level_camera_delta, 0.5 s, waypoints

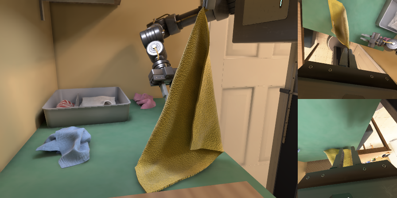R 82 184 740, 24 77 -59, 92 0 38, 23. L 143 -99 553, -4 98 20, -31 -20 93, 2. Base. Camera 301, 0 24 97, 100 0 0

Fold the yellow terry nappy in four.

R500500500 L500500500500500500499 B500500500
